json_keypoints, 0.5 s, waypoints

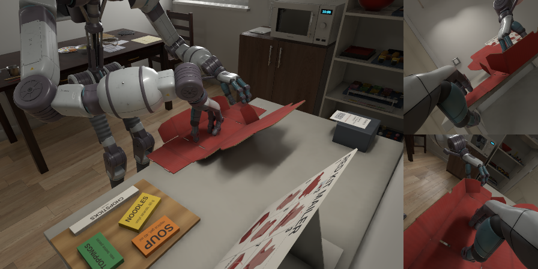R 685 -41 27, -1 -10 -99, -1 99 -10, 61, tips 22 17 153, 30 99 155, 6 99 155. L 615 274 10, 64 -11 -76, -74 20 -64, 61, tips 22 -17 154, 30 -99 155, 6 -99 154. Base. Camera 1247 -659 565, -57 61 -54, 74 67 -2
{"right": {"points": [686.0, -28.8, 146.5, 685.3, -81.8, 31.4, 684.6, -0.9, 22.9], "thumb": [21.8, 17.1, 153.4], "index": [30.0, 98.7, 154.6], "middle": [6.5, 99.0, 154.5]}, "left": {"points": [538.4, 286.6, 101.7, 584.8, 281.9, -16.1, 644.8, 265.3, 36.2], "thumb": [21.5, -17.1, 153.5], "index": [30.2, -99.0, 154.8], "middle": [5.6, -98.8, 154.3]}, "base": [0.0, 0.0, 0.000]}

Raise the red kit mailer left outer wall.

{"right": {"points": [684.7, -25.1, 128.9, 684.0, -86.1, 16.6, 683.4, 0.8, 3.8], "thumb": [21.7, 17.4, 153.4], "index": [30.6, 111.3, 155.0], "middle": [5.9, 99.1, 154.6]}, "left": {"points": [575.0, 280.5, 129.6, 621.0, 275.9, 11.8, 680.9, 259.4, 63.6], "thumb": [21.7, -17.1, 153.1], "index": [30.2, -98.3, 154.0], "middle": [5.7, -98.2, 154.3]}}
